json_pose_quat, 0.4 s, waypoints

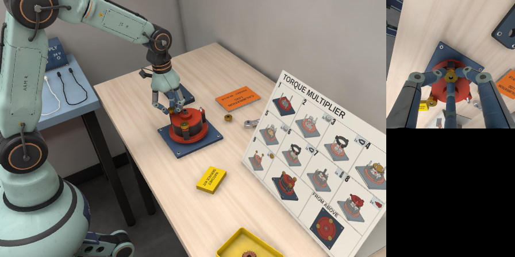R 417 56 98, 1 0 -100, 100 1 1, 21, tips 0 -18 146, 16 9 146, -16 10 146. Base. Camera 122 -908 791, 27 74 -62, 89 -44 -14
{"arm": {"position": [0.417, 0.056, 0.098], "rotation": [0.004, 0.703, 0.712, 0.001], "gripper": 0.021, "thumb": [0.000, -0.018, 0.146], "index": [0.016, 0.009, 0.146], "middle": [-0.016, 0.010, 0.146]}, "base": [0.000, 0.000, 0.000]}

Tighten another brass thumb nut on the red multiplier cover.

{"arm": {"position": [0.417, 0.056, 0.099], "rotation": [0.003, 0.953, 0.304, 0.003], "gripper": 0.006, "thumb": [0.000, 0.006, 0.133], "index": [-0.012, -0.006, 0.127], "middle": [0.010, -0.007, 0.127]}}
